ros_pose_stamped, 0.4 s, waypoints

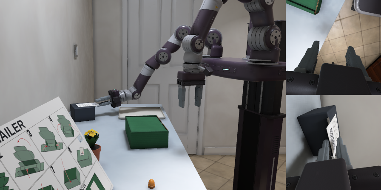R 663 -357 81, 98 8 -18, 18 1 98, 16. L 427 221 188, 1 0 -100, -100 2 -1, 58. Base. Camera 943 1077 413, -35 -92 -19, -94 35 1
right_pose: {position: {x: 0.6629, y: -0.3571, z: 0.0813}, orientation: {x: 0.520, y: 0.564, z: 0.472, w: 0.435}}
right_gripper: {position: 0.0160}
left_pose: {position: {x: 0.4267, y: 0.2207, z: 0.1881}, orientation: {x: -0.701, y: 0.713, z: -0.004, w: 0.003}}
left_gripper: {position: 0.0584}
base: {forward: 0.0000, left: 0.0000, turn_left: 0.000}

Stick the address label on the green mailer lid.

right_pose: {position: {x: 0.6626, y: -0.3569, z: 0.0807}, orientation: {x: 0.521, y: 0.566, z: 0.470, w: 0.433}}
right_gripper: {position: 0.0000}
left_pose: {position: {x: 0.4263, y: 0.2202, z: 0.1883}, orientation: {x: -0.701, y: 0.713, z: -0.005, w: 0.002}}
base: {forward: -0.0001, left: -0.0001, turn_left: 0.000}
